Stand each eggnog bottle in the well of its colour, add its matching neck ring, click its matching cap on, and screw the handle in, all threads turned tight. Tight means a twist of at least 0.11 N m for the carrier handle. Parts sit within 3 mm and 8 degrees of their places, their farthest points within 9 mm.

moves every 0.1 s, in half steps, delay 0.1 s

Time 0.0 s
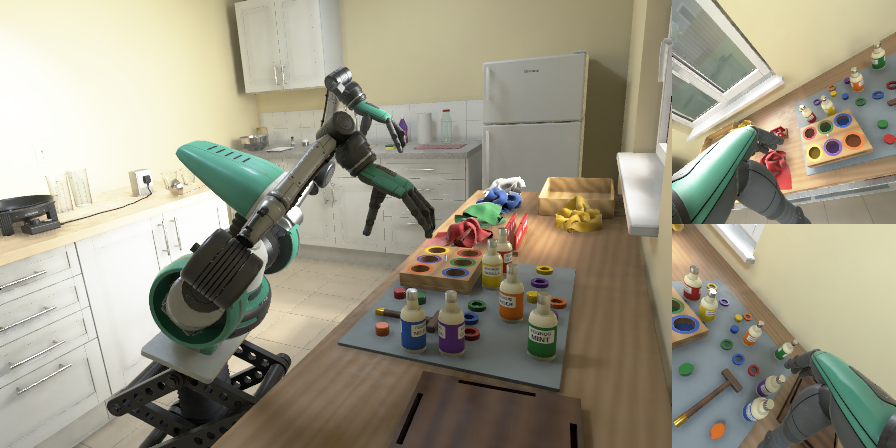C516 R524568459499600500598501479096t515488623i521606624m504606625r487607622l472604602e453563409 L528543569500600501402499521096t515512623i521394624m504394625r487393622l472396602e480562620

hold
R498492501 L498494501
R494478502e507494502 L494480502499500498500e494482502
R492462503499500498500e509484501 L490462501e491466503
R492448501e503468503 L490446501e490450501
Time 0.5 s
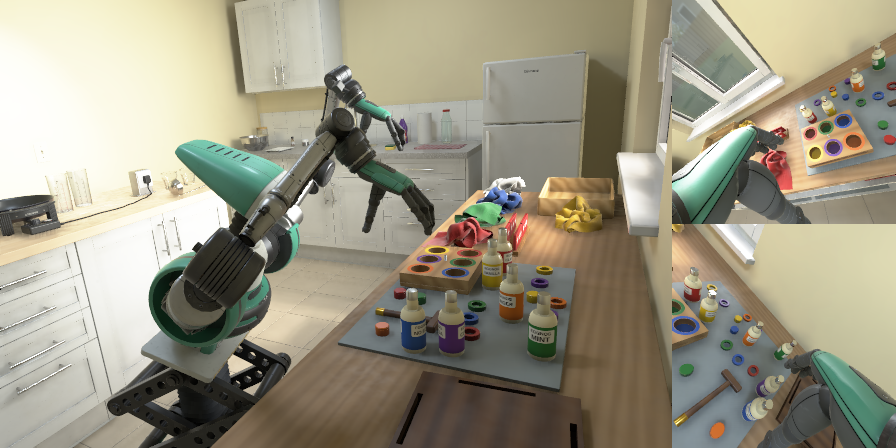C516 R524563460500600500598500479096t515488623i521606624m504606625r487607622l472604602e454561410 L527538570501600500402500521096t515512623i521394624m504394625r487393622l472396602e479558620

R494442500499500498500e501460508 L492442501e498448494
R497442499e499456511 L498442501e499450492
R502450499e497458509 L502450499500500500500e498454494
R502460499e494460506 L502460499e497460499
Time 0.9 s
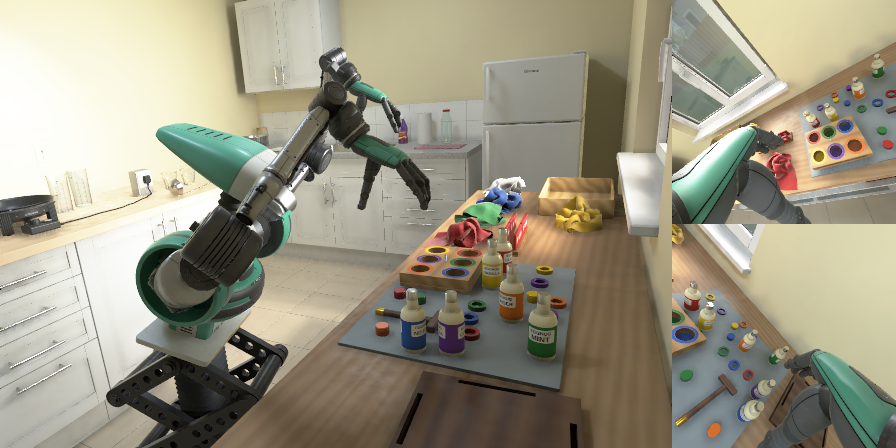C516 R523552460501600499598499479096t515488623i521606624m504606625r487607622l472604602e454552411 L526528570501600500402501521096t515512623i521394624m504394625r487393622l472396602e479548618

R500462500e493460504 L500462500e496462501
R500458500e492458507 L500456500e497458499
R500456500e492456507 L500456500e495456497
R502460499e492458507 L502460499e497460497
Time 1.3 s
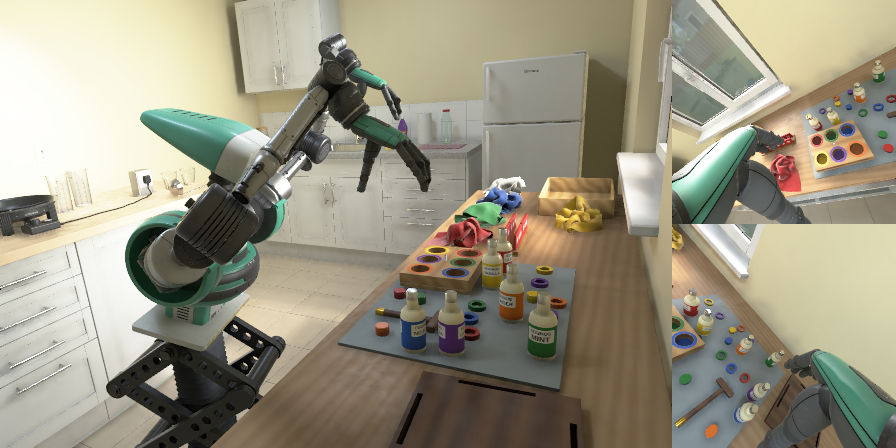C516 R523544460501600499598499479096t515488623i521606624m504606625r487607622l472604602e452544413 L526519570501600500402501521096t515512623i521394624m504394625r487393622l472396602e478539618

R502466499e494462506 L504466499e497464499
R503464501501500502500e494462506 L504462499e497460497
R503462501e496462508 L504460499e498460494
R504468499e496466508 L504466501501500502500e497462497
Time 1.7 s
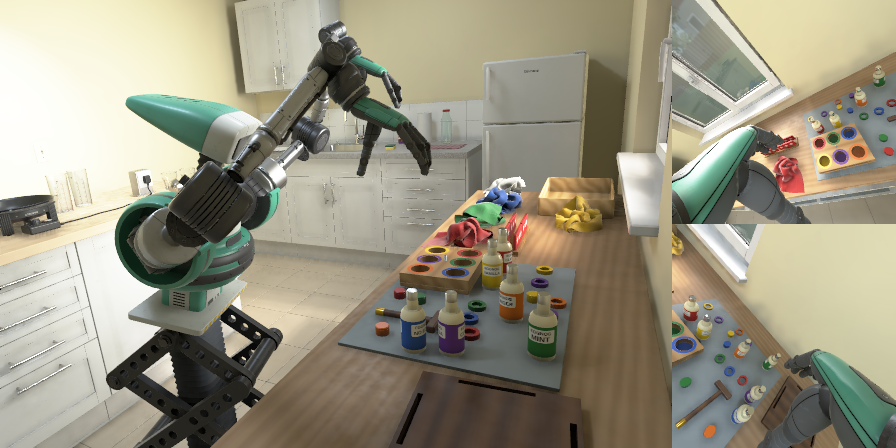C516 R523536460500600500598500479096t515488623i521606624m504606625r487607622l472604602e451536414 L527511570501600500402501521096t515512623i521394624m504394625r487393622l472396602e478531617

R504480499e494474502 L506480500e495470504
R504494499501500502500e498486501 L506494500
R504500499e503498501 L504500499
hold
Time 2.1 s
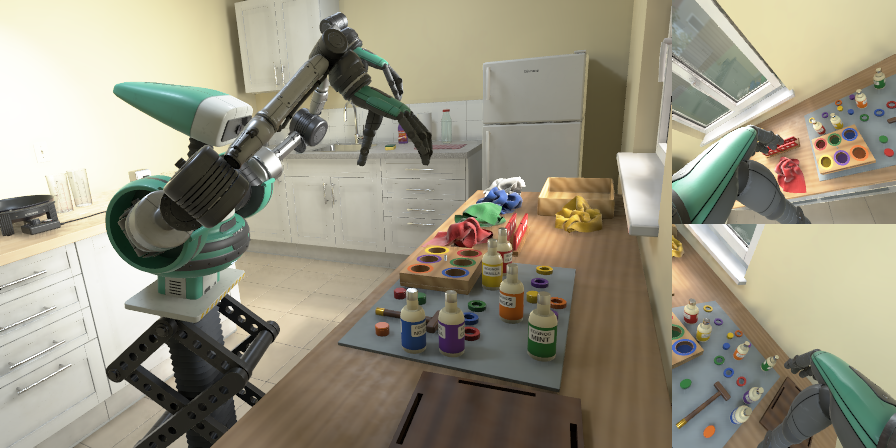C516 R524534460499600500598501479096t515488623i521606624m504606625r487607622l472604602e451533415 L527509570500600501402500521096t515512623i521394624m504394625r487393622l472396602e477527618

hold
hold
hold
B502500496
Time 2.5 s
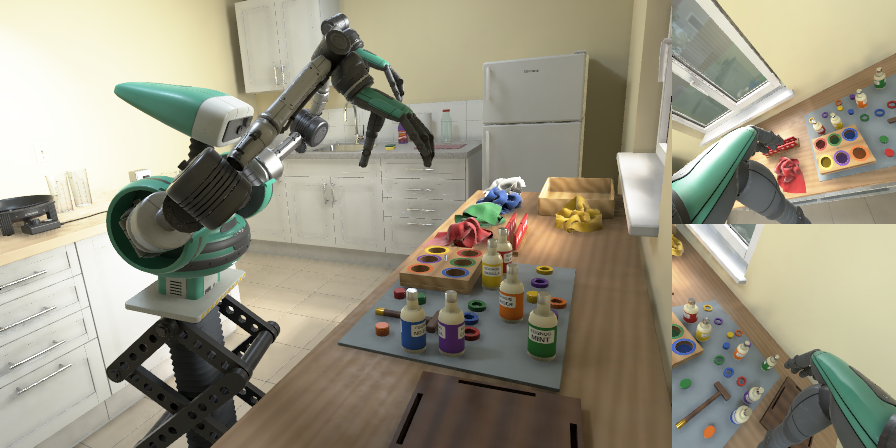C516 R525534459499600500598501479096t515488623i521606624m504606625r487607622l472604602e451533415 L528509569500600501402500521096t515512623i521394624m504394625r487393622l472396602e477527618

R498498501 B508499485
B517497468
B525495453
B531494442
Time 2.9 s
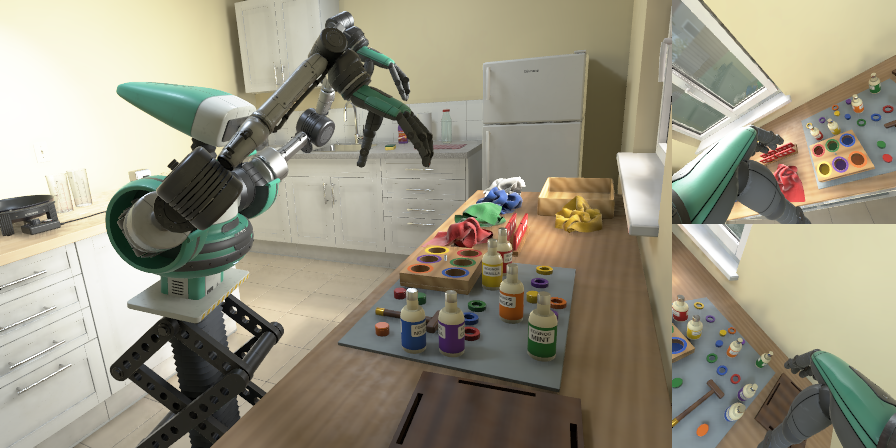C516 R524534446499600500595501470096t515488623i521606624m504606625r487607622l472604602e448533409 L538509555500600500405500530096t515512623i521394624m504394625r487393622l472396602e489527610

B533493438
B532493439
B528494448
B521497460
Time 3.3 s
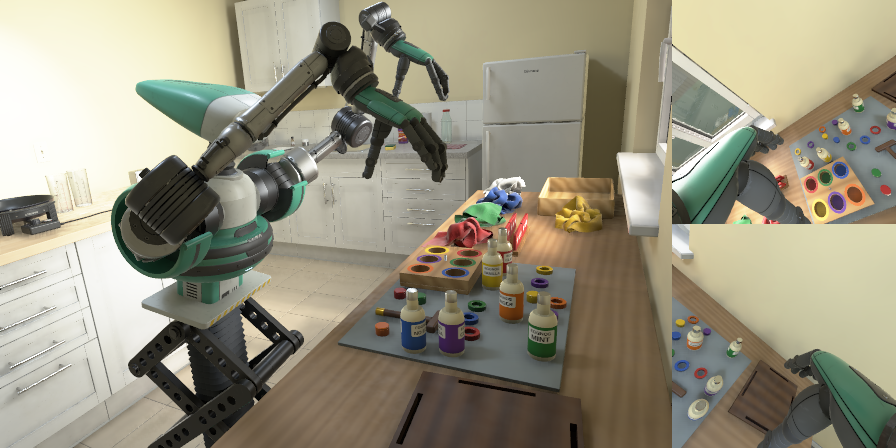C516 R522534421499600500589501455096t515488623i521606624m504606625r487607622l472604602e440533397 L553509526500600501411499545096t515512623i521394624m504394625r487393622l472396602e514527588

B512498477
hold
hold
hold
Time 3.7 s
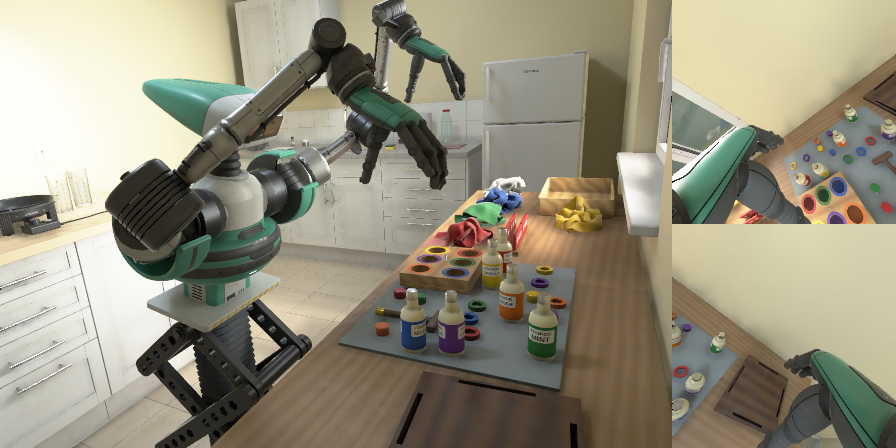C516 R521534417499600500588501453096t515488623i521606624m504606625r487607622l472604602e438533395 L555509522500600501412499547096t515512623i521394624m504394625r487393622l472396602e520527583

hold
hold
hold
hold
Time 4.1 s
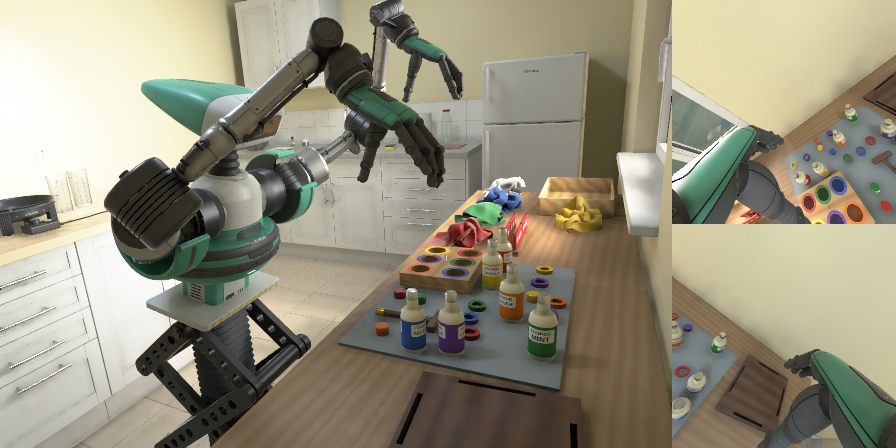C516 R521534417499600500588501453096t515488623i521606624m504606625r487607622l472604602e438533395 L555509522500600501412500547096t515512623i521394624m504394625r487393622l472396602e520527583

hold
hold
hold
hold
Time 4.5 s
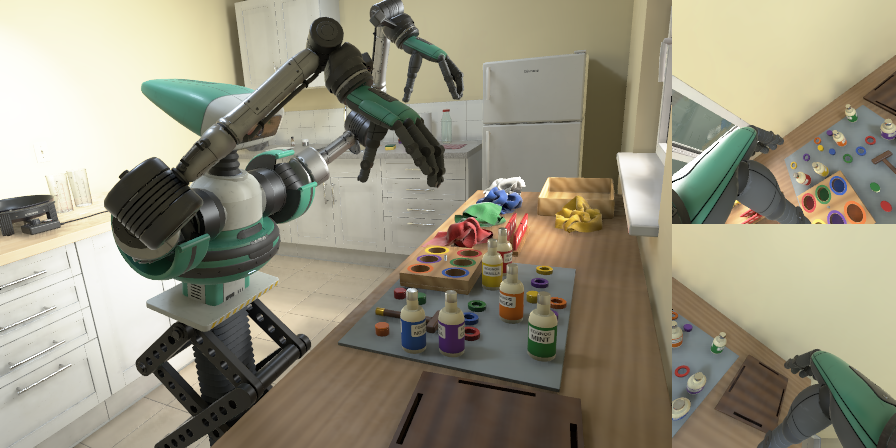C516 R521534418499600500588501453096t515488623i521606624m504606625r487607622l472604602e438533395 L555509522500600501412500547096t515512623i521394624m504394625r487393622l472396602e520527583

Lr500502500
Li501500500m501500500r500520501l501508504
Li502500500m502500500r501552487l503537506
Li502500500r502562458l507561486
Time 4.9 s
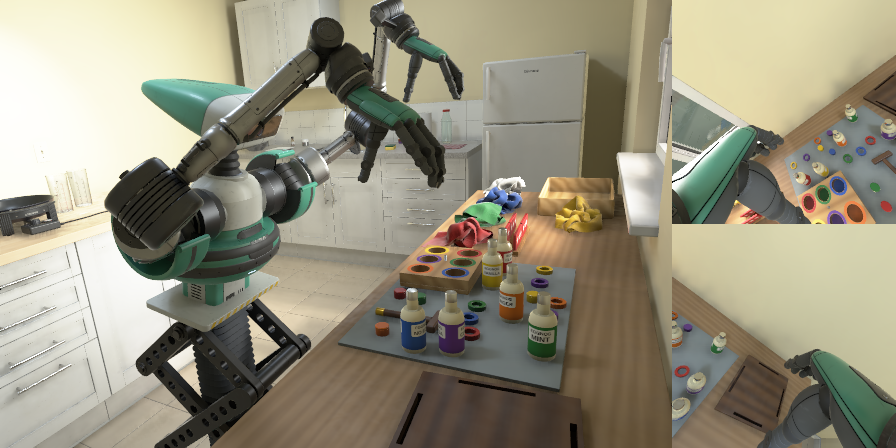C516 R521534417499600500588501453096t515488623i521606624m504606625r487607622l472604602e438533395 L555509522500600501412500547096t515512623i522395624m505394625r488417621l473408608e520527583

Lr502542447l506554460
Lr502515460l505527455
Lr501502486l501504473
Lr500500498l500500491
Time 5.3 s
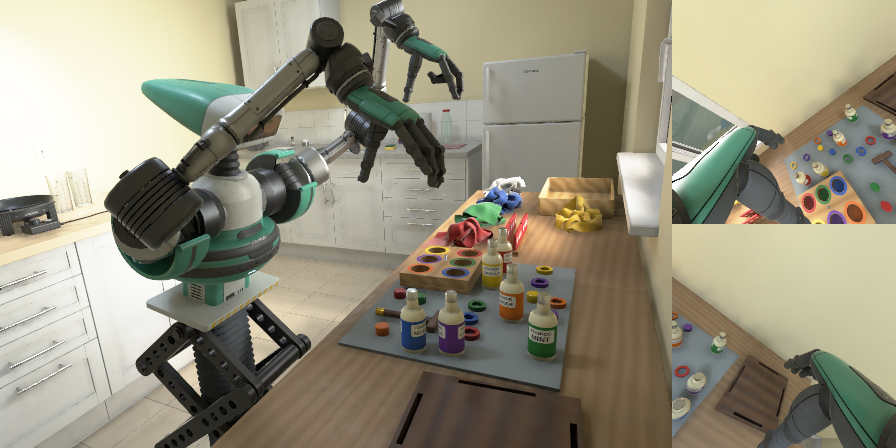C516 R521534417499600500588501453096t515488623i521606624m504606625r487607622l472604602e438533395 L555509522500600501412500547096t515512623i523394624m506394625r490460569l479461565e520527583

L500502500t500498501i501506501m500503500r500500497l500500495
L510514499500498500500t500492501i501511501m500508500e497504509
L522532497500496500500t500489501i500514501m500512500e496508518
L538560494500494500500t500487501i500512500m500512500e500526525
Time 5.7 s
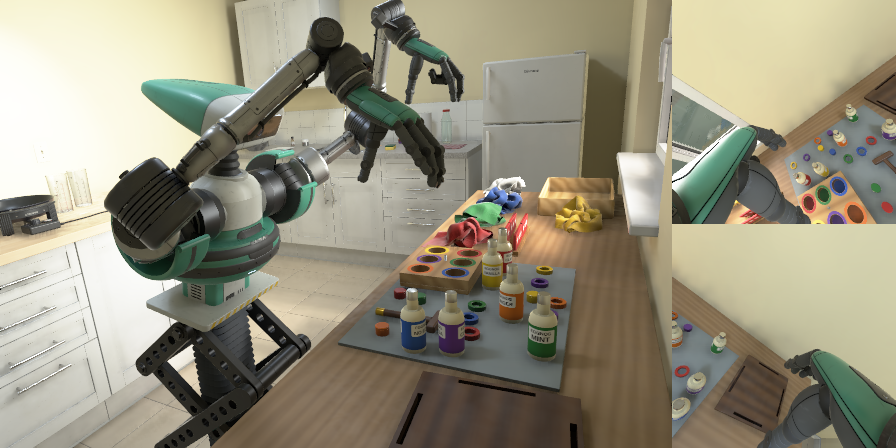C516 R521534417499600500588501453096t515488623i521606624m504606625r487607622l472604602e438533395 L558513522500600501411500546082t515503624i524408626m506404625r490460566l479461560e519528584

L547582491500494500500t500488500i500511500m500512500e506542525
L556598490500492500500t500488500i500511500m500512500e508550525
L558600489498492501500t500488500i500512500m500512500e504548526
L555600488498492501500t500488500i500512500m501512500e503544522
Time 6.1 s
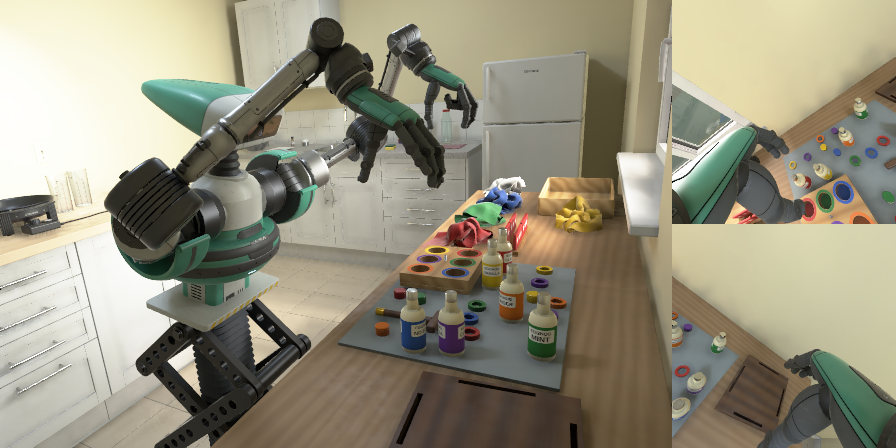C516 R521534417499600500588501453096t515488623i521606624m504606625r487607622l472604602e438533395 L567530520500600501409499542057t515490624i524420626m506417625r490460566l479461560e520537589

L553598489500492500500t500489500i500511500m501512500e502540518
L553598489499492498500t500490500i500506500m500510500
L554598491499492498500t500496500i500503500m500505500
L554600491498490501500t500497500i500501500m500503500
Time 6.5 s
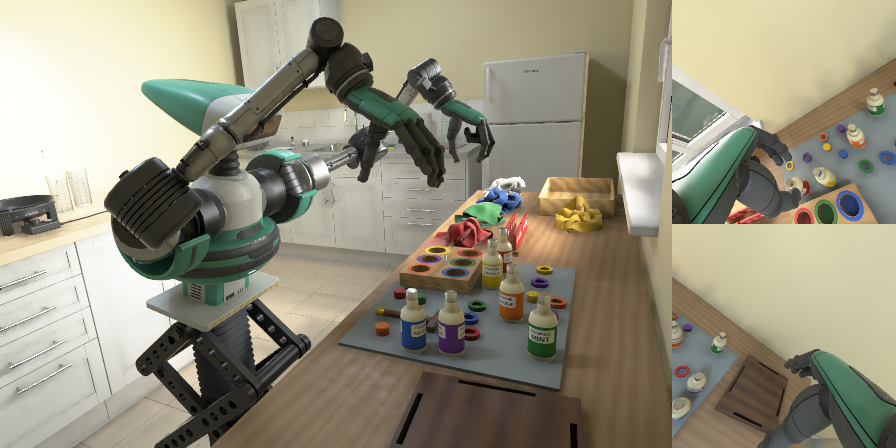C516 R521534417499600500588501453096t515488623i521606624m504606625r487607622l472604602e438533395 L578550517500600500407500537034t515478625i524430626m506429625r490460566l479461560e521544592

L550602492500490500500i500502500
L544604492499492498500t501489497i499506498m500506498r500499498l500499498
L535606493499494498500t500497500i500501500m500502500r500499500l500499500
L525608494t499500500i500498500m500499500
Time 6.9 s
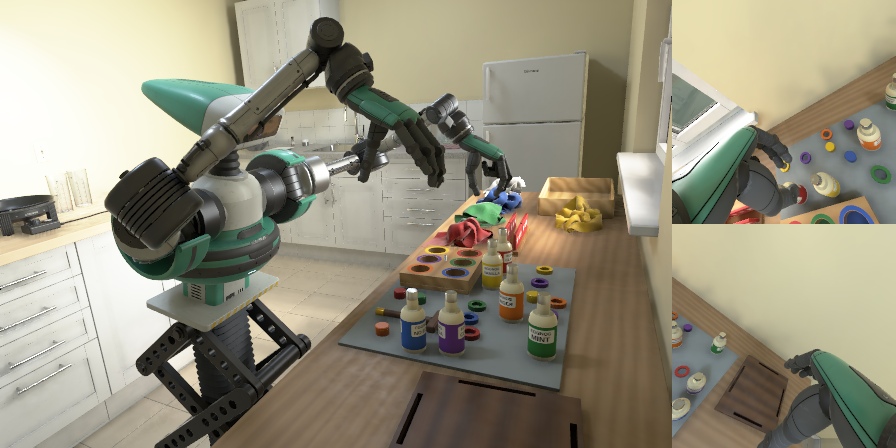C516 R521534417499600500588501453096t515488623i521606624m504606625r487607622l472604602e438533395 L588574516500600500405500531024t516473624i523433625m507433625r490459565l478461559e522551593

L518606496t499504501r500500501
L508590499
L502566499
L500534500
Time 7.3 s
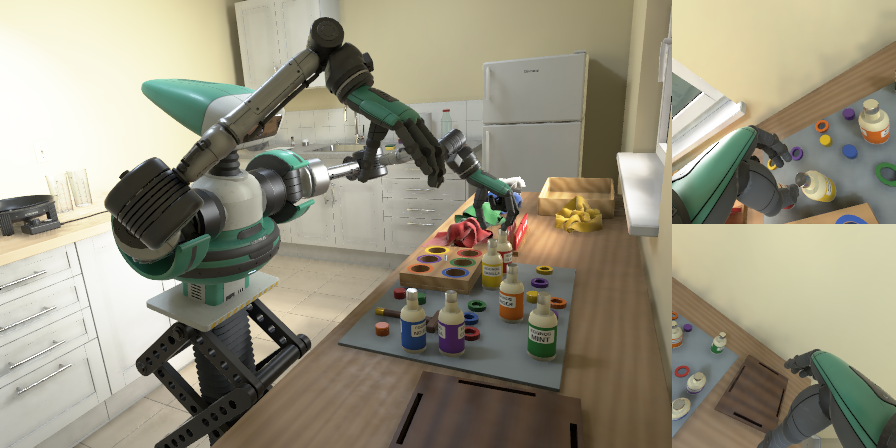C516 R521534418499600500588501453096t515488623i521606624m504606625r487607622l472604602e438533395 L589591515500600500405500531030t515476624i524430625m507431625r490459566l478460560e521557594

hold
hold
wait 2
L497516499
L496532499
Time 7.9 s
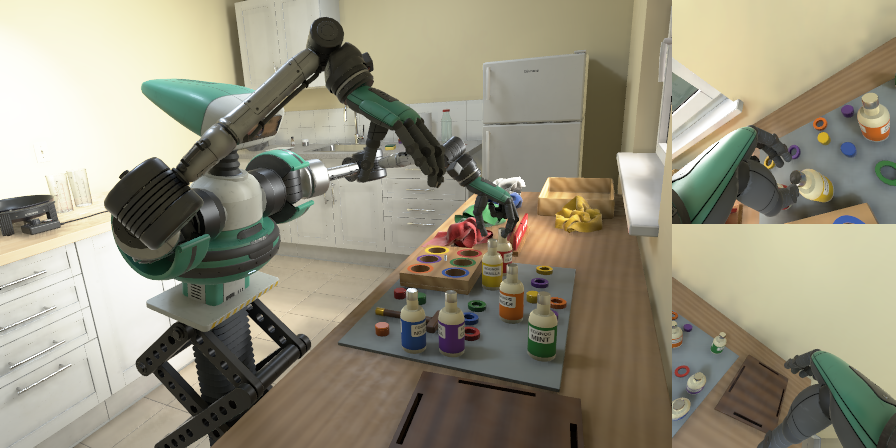C516 R521534417499600500588501453096t515488623i521606624m504606625r487607622l472604602e438533395 L589592515500600500405500531030t515476624i524430625m507430625r490459566l478460560e521557595

L496544499
L497538499e499502503
L497524499
hold
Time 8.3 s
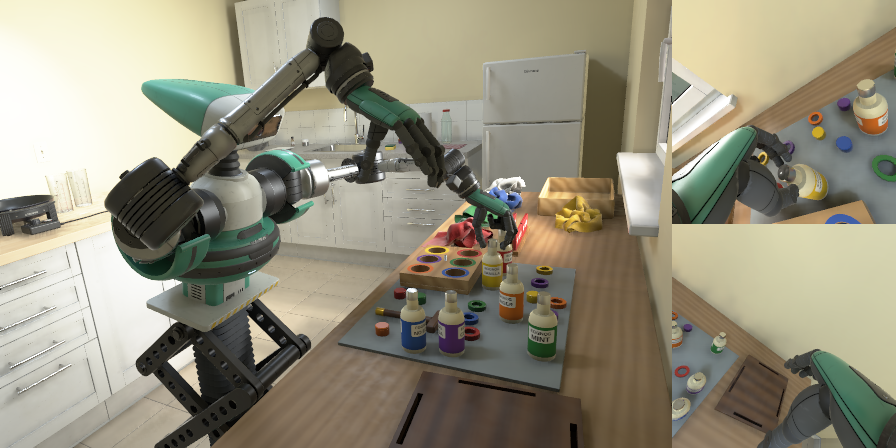C516 R521534417499600500588501453096t515488623i521606624m504606625r487607622l472604602e438533395 L589600515500600500405500531030t515476624i524430625m507430625r490459566l478460560e521558596

hold
L498500501
hold
L500500500t500495500i500504500m500505500
hold
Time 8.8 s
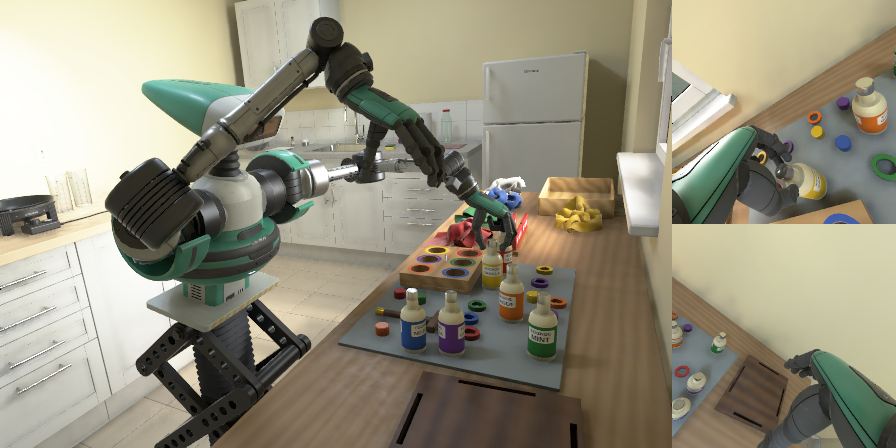C516 R521534418499600500588501453096t515488623i521606624m504606625r487607622l472604602e438533395 L588600515500600500405500531029t515475624i524431625m507431625r490459566l478460560e520558596

Lt500495500i500504500
Lt500496500i500505500m500505500
Lt500501500
Li500505500m500505500
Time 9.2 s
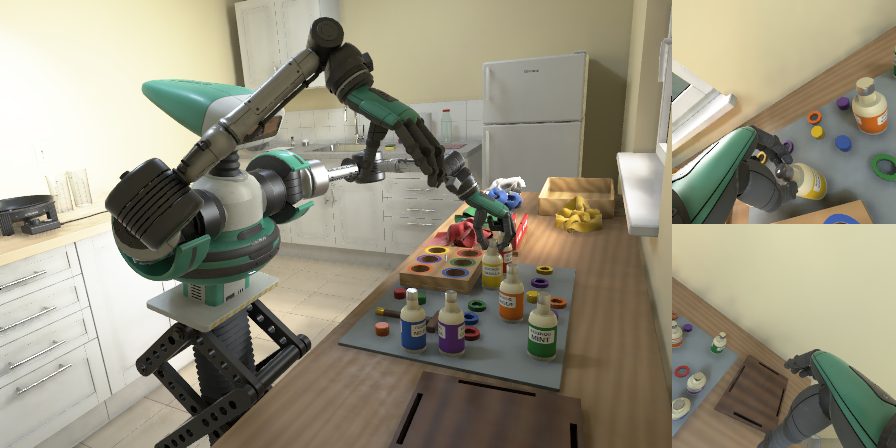C516 R521534418499600500588501453096t515488623i521606624m504606625r487607622l472604602e438533395 L588600515500600500405500531019t515470624i524436625m507437625r490459566l478460560e520558596

Li500505500m500505500
Li500505500m500505500
Li500503500m499500500
Lt501492498i499502499m500502499r500500499l501500499
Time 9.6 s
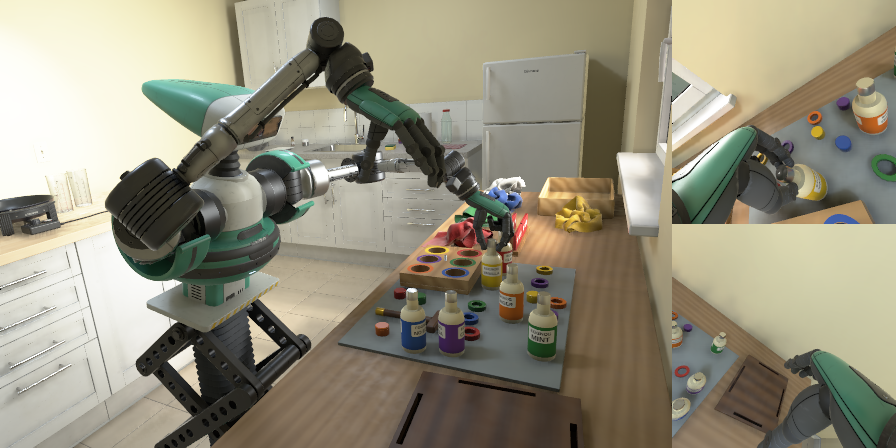C516 R521534417499600500588501453096t515488623i521606624m504606625r487607622l472604602e438533395 L589600515500600500405500531017t515474625i524441626m507442626r490459566l478460560e521558596

Lt501484496i499504498m500504497r500500497l501500498
Lt501483496i499506498m500506497l501500497
L499486503t501488497i499506498r500500497
L497464503r500500497l500500498
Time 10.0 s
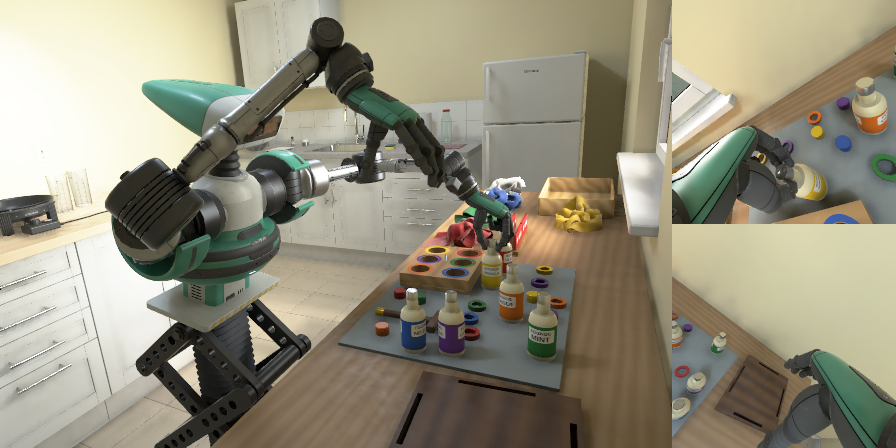C516 R521534418499600500588501453096t515488623i521606624m504606625r487607622l472604602e438533395 L588600515500600500405500531015t515470624i524441626m507441625r490460563l479460557e520558596

L492436515t501488497r500500497l500500498
L482412533t501486496i499507497m499507497r500500497l500500498
L469412559t501485496i499508497m499508497r500500497l500499498
L457432581t501484495l500499498
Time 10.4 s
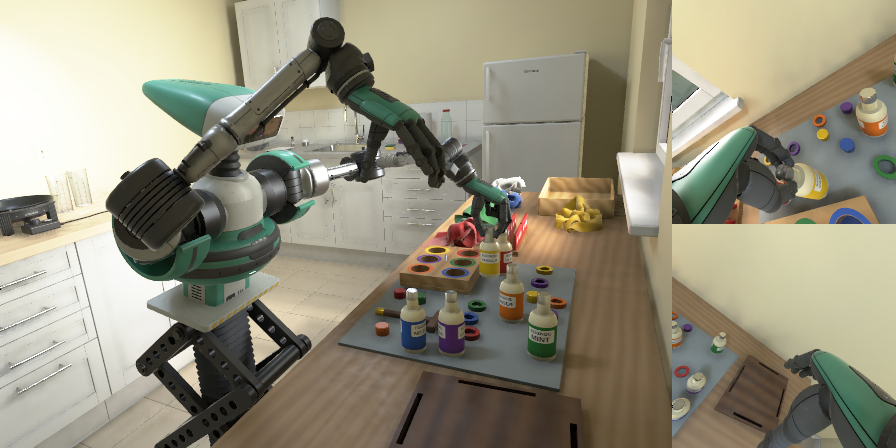C516 R521534417499600500588501453096t515488623i521606624m504606625r487607622l472604602e438533395 L585585521500600500405500531014t515470624i524441625m506441625r490460560l479460554e517556600

L452460598t502483495i498509497m500508496r500499497l500499498
L448476605l500499498
L448484605
L446486606m500508497r499499499l500499498
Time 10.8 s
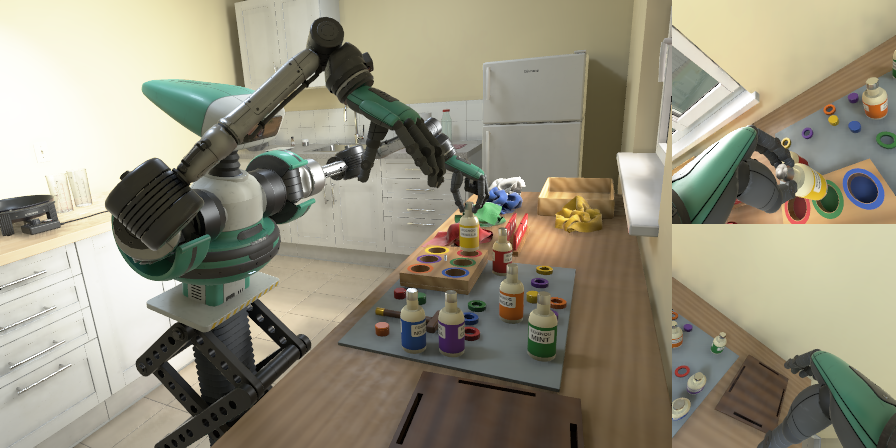C516 R521534418499600500588501453096t515488623i521606624m504606625r487607622l472604602e438533395 L576579541500600500405501531014t515470624i524441625m506442625r490459557l478459552e503557614

L448494604
L448512599
L460532578t501483495r500498499e413518537
L477546545
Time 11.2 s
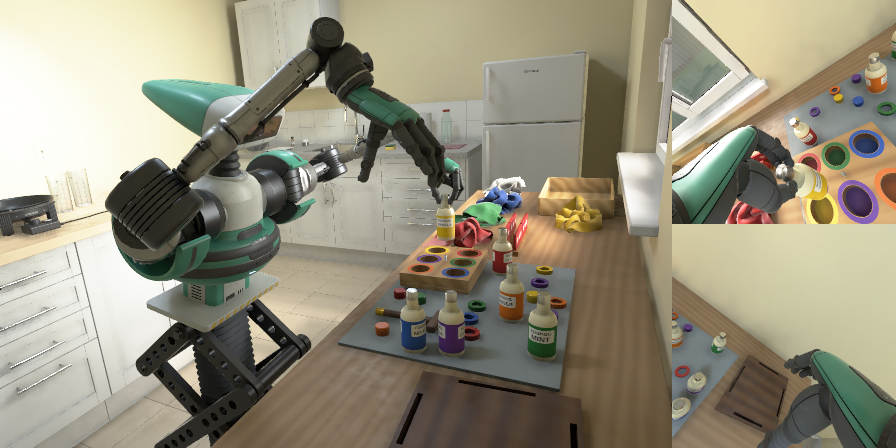C516 R521534418499600500588501453096t515488623i521606624m504606625r487607622l472604602e438533395 L566581560500600500405500531014t515470624i524441625m507442625r490458556l478458551e483559623

L491542518
hold
hold
hold
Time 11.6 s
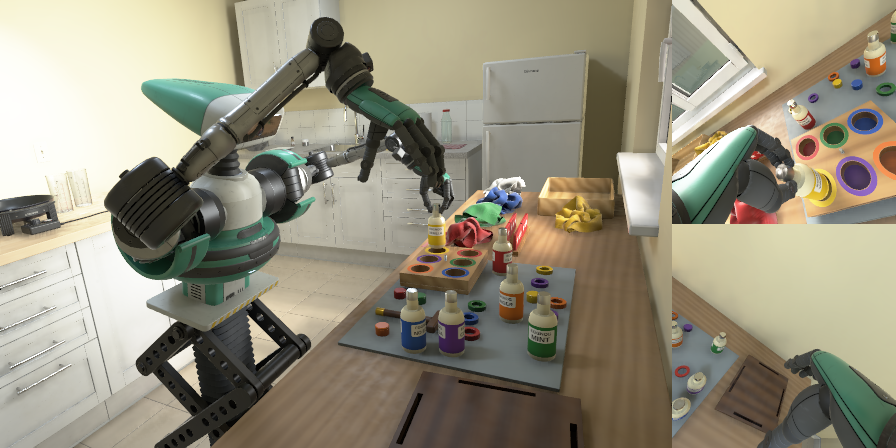C516 R521534417499600500588501453096t515488623i521606624m504606625r487607622l472604602e438533395 L565587563500600500405500531014t515470624i524441625m507442625r490457556l478458550e480560625

hold
hold
hold
L497508499499500498500
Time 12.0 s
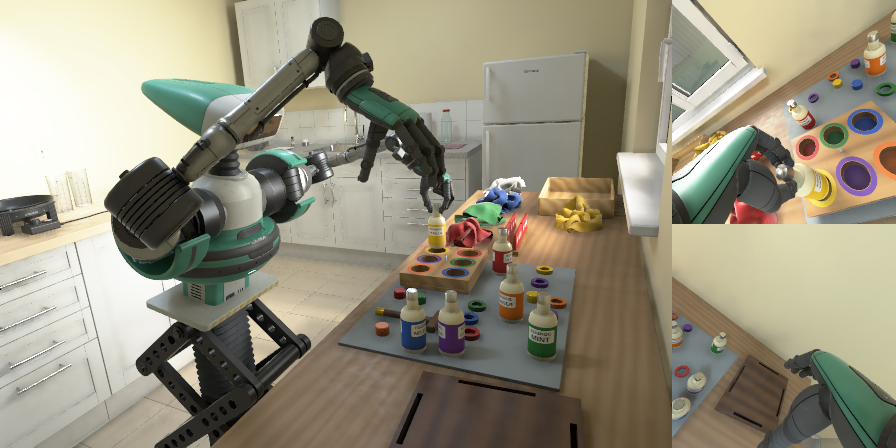C516 R521534418499600500588501453096t515488623i521606624m504606625r487607622l472604602e438533395 L565587563500600500405500531014t515470624i524441625m507442625r490457556l478458550e480560625

L495516497
L495522497
L497522499
L500526500
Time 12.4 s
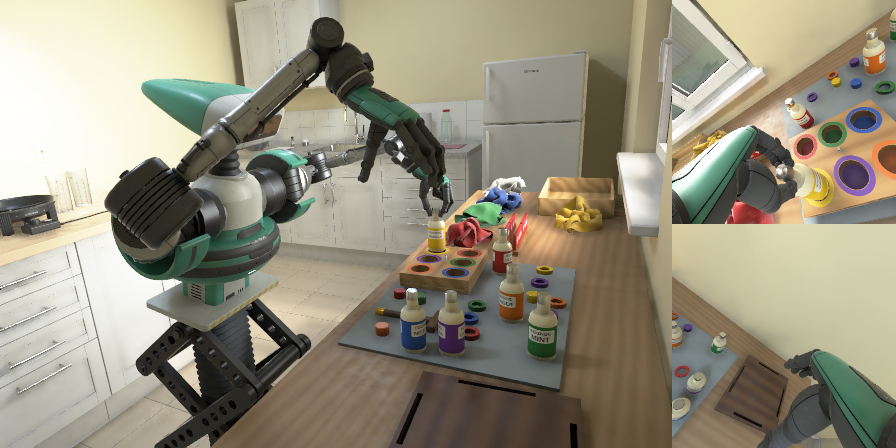C516 R521534418499600500588501453096t515488623i521606624m504606625r487607622l472604602e438533395 L564590562501600500405501531014t515470624i524441625m507442625r490457556l478458550e478560625

L500530500
L500526500
L500520500
hold
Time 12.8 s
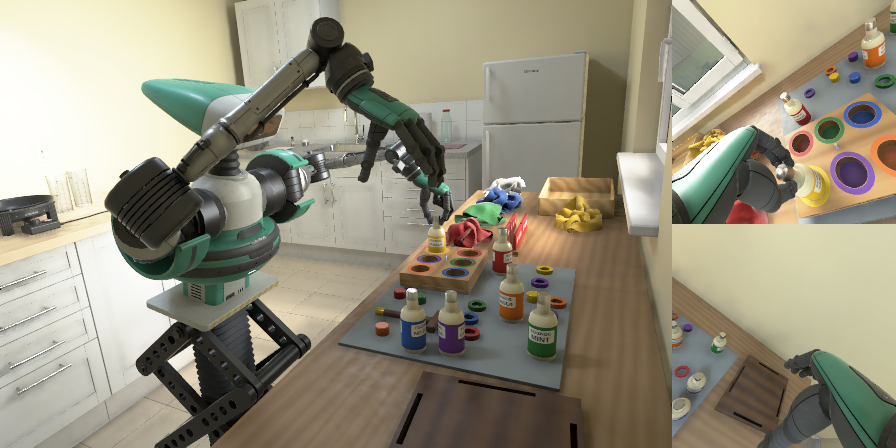C516 R521534418499600500588501453096t515488623i521606624m504606625r487607622l472604602e438533395 L564596562501600500405501531014t515470624i524441625m507442625r490457556l478458550e477560625

L498504501
hold
hold
L501504502502500499500t500492498i499505498m500504498
L501502502t500499500i500500501m500501500
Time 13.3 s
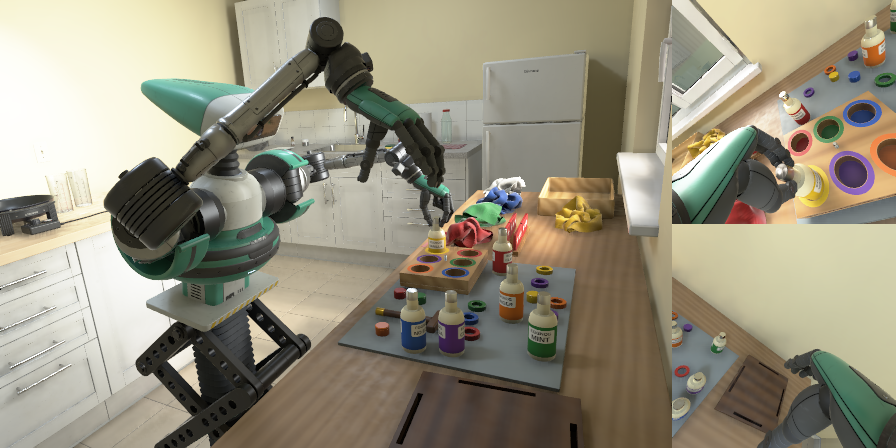C516 R521534417499600500588501453096t515488623i521606624m504606625r487607622l472604602e438533395 L564596562501600500405501531014t515470624i524441625m507442625r490457556l478458550e477560625

L498502501500500500500t500501500i500499500m500499500
Lt500501500i500498500m500498500
Lt500502500i500498499m500497500
L500500500t500502500i500497500m500497500
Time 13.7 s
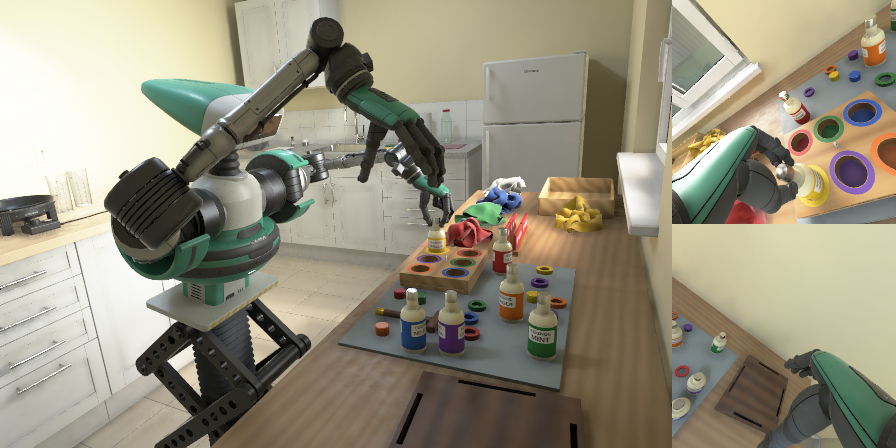C516 R521534418499600500588501453096t515488623i521606624m504606625r487607622l472604602e438533395 L564597562501600500405501531019t515473624i524438625m507439625r490457556l478458550e477560625

L500498500t500506500i500491500m500490500r500502504l500502503
L500492500t500503500i499493500m500492500l500501503
L502474499t500501500r500502507l501502506
L508456493r500500504l501501503
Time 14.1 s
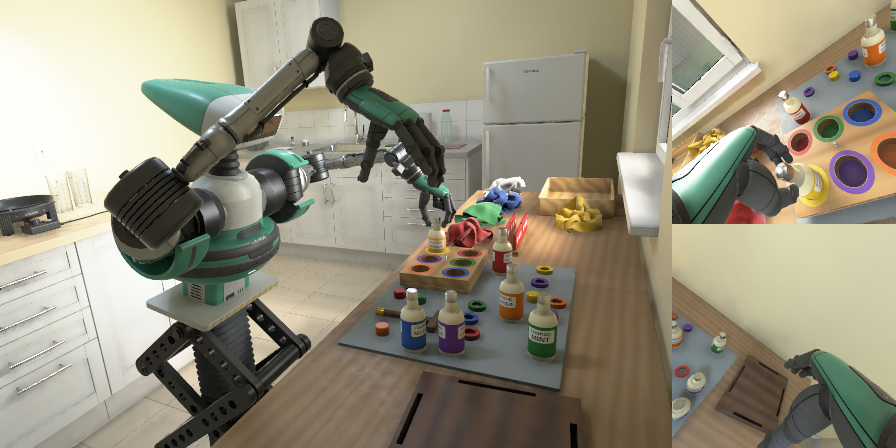C516 R521534418499600500588501453096t515488623i521606624m504606625r487607622l472604602e438533395 L564595562501600500405501531031t515476624i524431625m507431625r490459560l478460554e477560625

L530444477r500500504l501502503
L555446461r500500502l501501503
L575466446r500500502
L587492438501500502500r500500502l500500502
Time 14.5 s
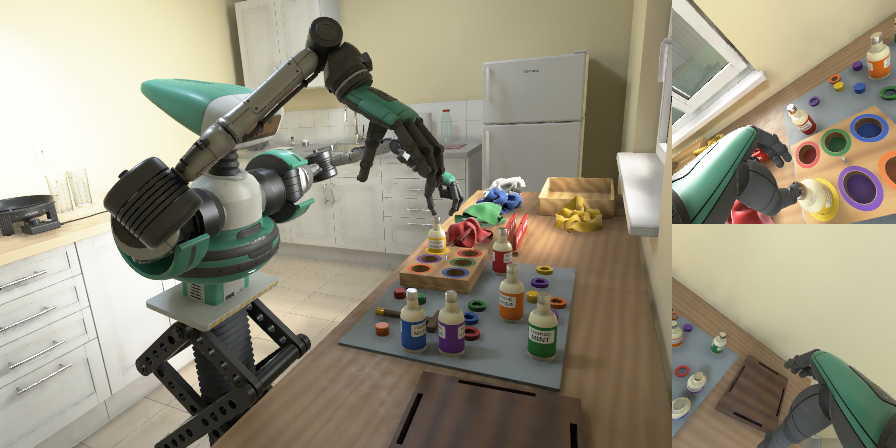C516 R521534418499600500588501453096t515488623i521606624m504606625r487607622l472604602e438533395 L572586557501600500405501531030t515476624i523430625m507430625r490459564l479461558e491558621

L591508436
L591510436r500501501
L591510436r500501501
L585510438e573492434
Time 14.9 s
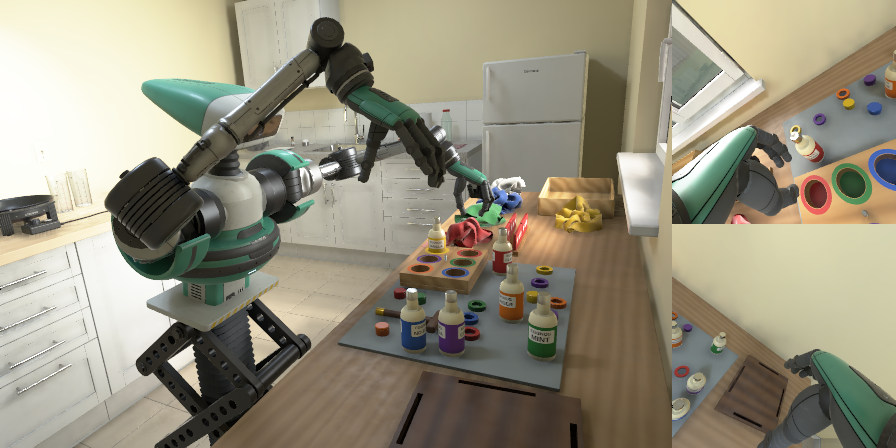C516 R521534418499600500588501453096t515488623i521606624m504606625r487607622l472604602e438533395 L592587543499600500405499531030t515476624i523430625m507430625r490459566l479461559e509557608

L567520453e552492447
L543524471
L520520489l500500501
hold
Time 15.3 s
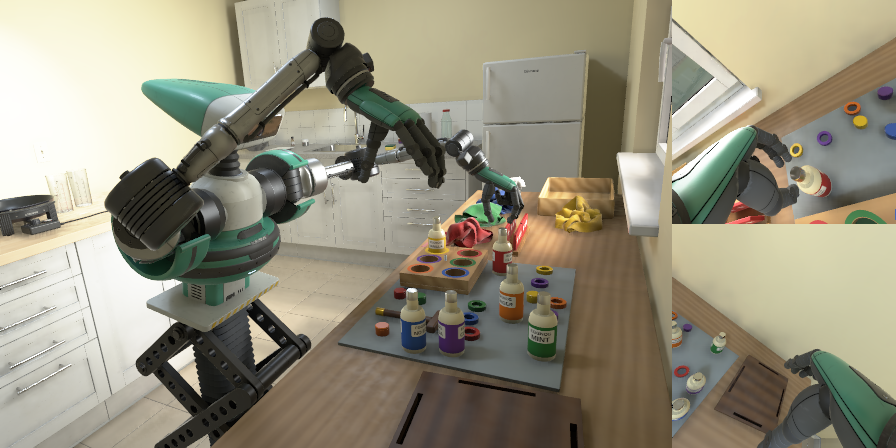C516 R521534417499600500588501453096t515488623i521606624m504606625r487607622l472604602e438533395 L602591536500600500405500531030t515476624i523430625m507430625r490460566l479461559e517556600

L499500503
hold
hold
L500518500
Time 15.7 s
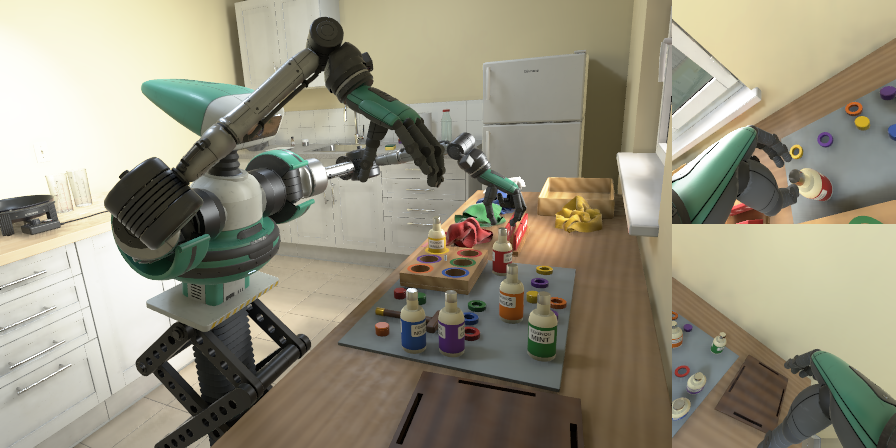C516 R521534418499600500588501453096t515488623i521606624m504606625r487607622l472604602e438533395 L602591536500600500405500531030t515476624i523430625m507430625r490460566l478461560e517556601

L500534500
L500544500
L500540500
L498526501
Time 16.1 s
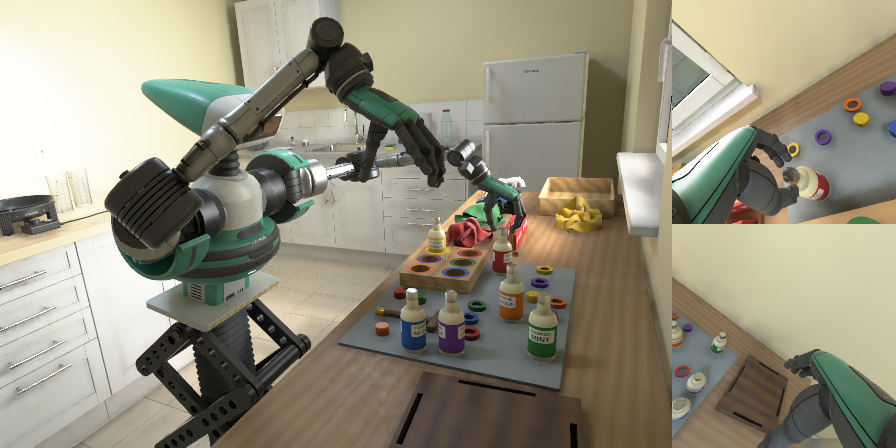C516 R521534418499600500588501453096t515488623i521606624m504606625r487607622l472604602e438533395 L602599536500600500405500531030t515476624i523430625m507430625r490460566l478461560e516558601

L498510501
hold
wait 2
Lt500497500i500503500m500503500
Lt500495500i500505500m500505500
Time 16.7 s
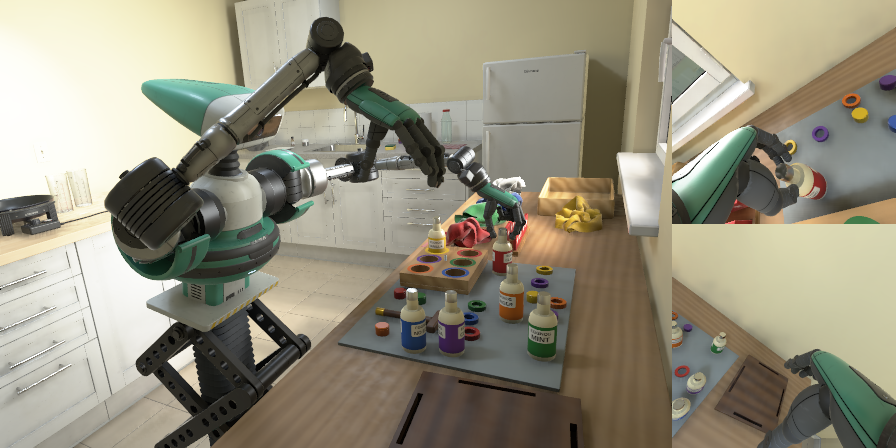C516 R521534417499600500588501453096t515488623i521606624m504606625r487607622l472604602e438533395 L602600536500600500405500531027t515474624i523432625m507432625r490460566l478461560e516558601

Lt500495500m500505500
Lt500495500i500505500m500505500
Lt500498500i500505500m500505500
Lt500501500i500505500m500505500
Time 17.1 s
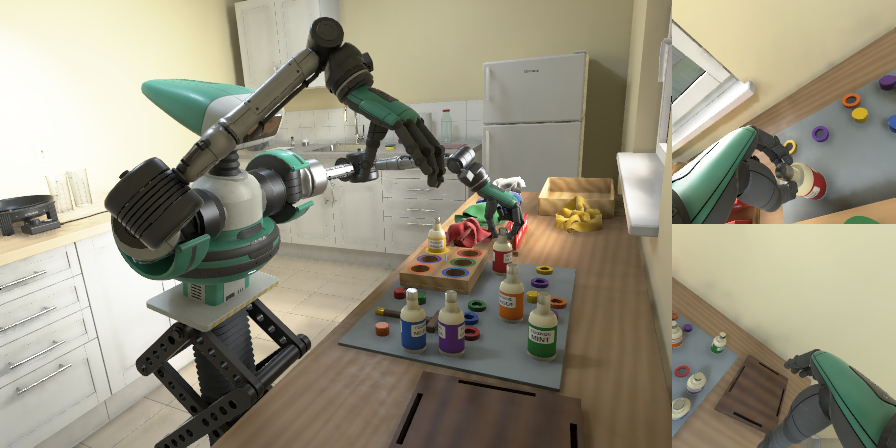C516 R521534418499600500588501453096t515488623i521606624m504606625r487607622l472604602e438533395 L602600536500600500405500531018t515470625i523437626m507437626r490460566l478461560e516558601

Li500505500m500506500
Lt500498500i500501500m499501500
Lt501490498i500502499m499502499r500500499l501499499
Lt502483496i499505498m499504497r500500497l501500497
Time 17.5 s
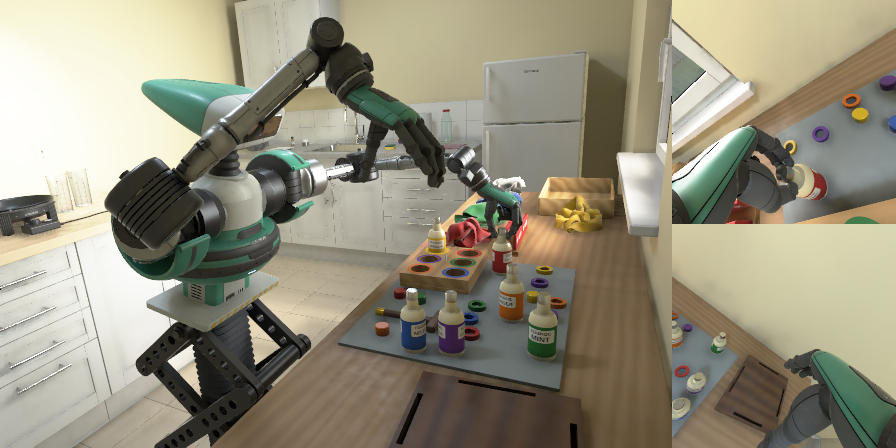C516 R521534417499600500588501453096t515488623i521606624m504606625r487607622l472604602e438533395 L602600536500600500405500531017t515471625i524439626m506440626r490460566l479461560e516558601

L500496500t502481494i499508497m500508496
L500474500i498509497r500500497l501500497
L496446501i498510497m500509497r500500497l501500497
L482418514t501483495r500500497
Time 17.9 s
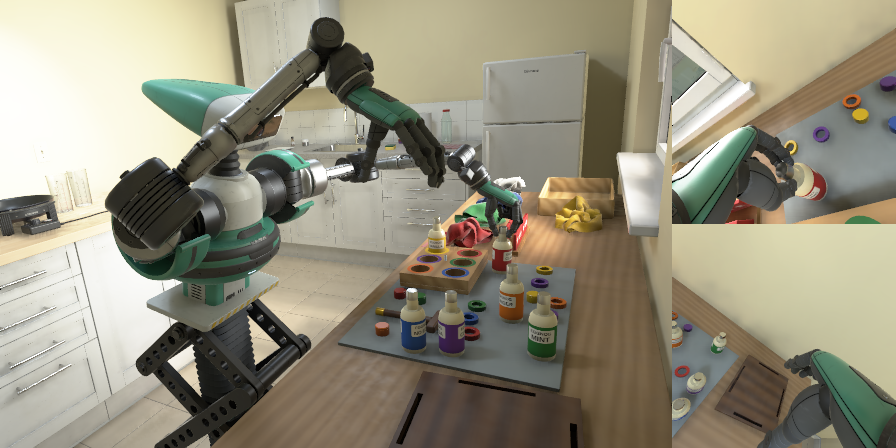C516 R521534418499600500588501453096t515488623i521606624m504606625r487607622l472604602e438533395 L602596536500600500405500531014t515469624i524439626m506440625r490460562l479461556e516558601

L461412534r500500497l500500498
L437436559r500500497l500500498
L423474572
L433508564r500499498l500499498
